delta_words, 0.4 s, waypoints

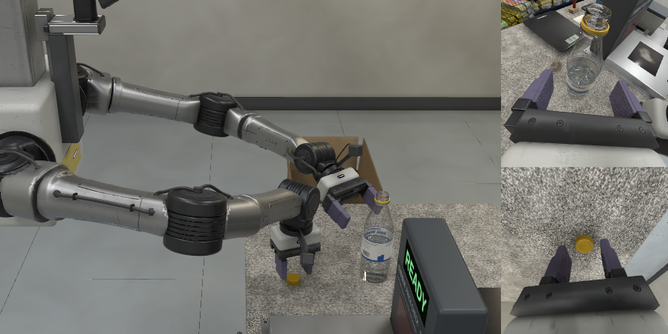R 101 916 1247, 0 100 0, -94 0 -34, 48. L 246 814 1312, 54 38 -75, -81 0 -58, 91. Camera 954, 0 47 88, 100 -1 0

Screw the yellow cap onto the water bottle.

R down 22 away 2 tipaway 0 L right 30 down 59 near 37 tipnear 5 tipright 4 close 4
